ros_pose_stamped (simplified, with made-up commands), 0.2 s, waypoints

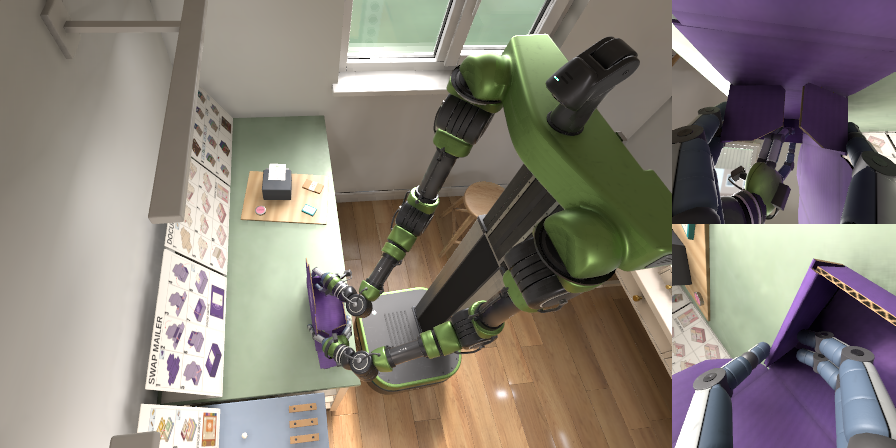R 469 -111 54, 36 -54 -76, -42 63 -65, 29, tips 0 -24 146, 12 23 147, -12 21 147. L 449 59 40, -3 -81 -59, 100 -2 -2, 120, tips 0 73 145, 12 -63 148, -12 -64 148. Base. Camera 591 453 1387, -15 -51 -85, -98 18 6
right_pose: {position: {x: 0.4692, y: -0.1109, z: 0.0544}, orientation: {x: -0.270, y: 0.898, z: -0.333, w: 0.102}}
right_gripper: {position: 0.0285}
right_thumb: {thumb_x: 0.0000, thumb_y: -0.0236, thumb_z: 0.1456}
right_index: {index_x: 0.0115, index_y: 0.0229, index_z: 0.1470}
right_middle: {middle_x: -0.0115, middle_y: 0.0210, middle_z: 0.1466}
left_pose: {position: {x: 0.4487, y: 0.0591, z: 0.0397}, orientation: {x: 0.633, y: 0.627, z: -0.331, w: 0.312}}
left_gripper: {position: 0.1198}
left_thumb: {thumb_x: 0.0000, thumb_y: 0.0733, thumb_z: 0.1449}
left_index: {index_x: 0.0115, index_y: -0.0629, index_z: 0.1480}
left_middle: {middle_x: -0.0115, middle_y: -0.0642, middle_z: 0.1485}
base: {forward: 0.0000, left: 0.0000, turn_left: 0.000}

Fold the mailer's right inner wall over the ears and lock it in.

right_pose: {position: {x: 0.4672, y: -0.1105, z: 0.0584}, orientation: {x: -0.279, y: 0.899, z: -0.320, w: 0.105}}
right_gripper: {position: 0.0126}
right_thumb: {thumb_x: 0.0000, thumb_y: -0.0196, thumb_z: 0.1447}
right_index: {index_x: 0.0115, index_y: 0.0176, index_z: 0.1461}
right_middle: {middle_x: -0.0115, middle_y: 0.0208, middle_z: 0.1467}
left_pose: {position: {x: 0.4496, y: 0.0598, z: 0.0402}, orientation: {x: 0.631, y: 0.627, z: -0.329, w: 0.317}}
left_gripper: {position: 0.1046}
left_thumb: {thumb_x: 0.0000, thumb_y: 0.0608, thumb_z: 0.1488}
left_index: {index_x: 0.0115, index_y: -0.0458, index_z: 0.1500}
left_middle: {middle_x: -0.0115, middle_y: -0.0570, middle_z: 0.1503}
base: {forward: 0.0001, left: 0.0002, turn_left: 0.001}
